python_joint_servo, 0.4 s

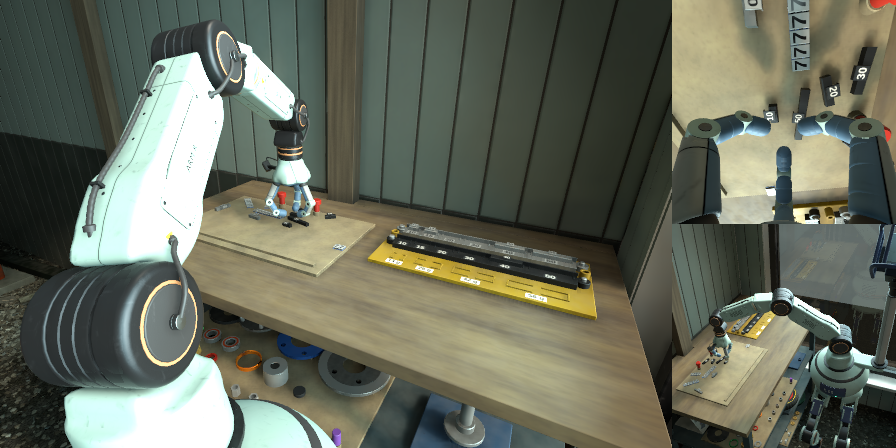R joints 74 42 71 12 65 52, 158 -586 42, 0 0 -100, -65 -76 0, 33, tips 0 -25 133, 22 12 133, -21 12 133. Torso joints 166. Base. Camera -371 171 414, 43 -81 -40, -88 -47 0
arm.servo_j([1.288, 0.726, 1.239, 0.201, 1.133, 0.903])
arm.gripper.move(0.033)
arm.move_thumb(0.000, -0.025, 0.133)
arm.move_index(0.022, 0.012, 0.133)
arm.move_middle(-0.021, 0.012, 0.133)
torso.move(0.166)
base.move(0.000, 0.000, 0.000)

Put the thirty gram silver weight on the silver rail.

arm.gripper.move(0.034)
arm.move_thumb(0.000, -0.024, 0.133)
arm.move_index(0.021, 0.012, 0.133)
arm.move_middle(-0.021, 0.012, 0.132)
base.move(0.118, 0.000, 0.000)
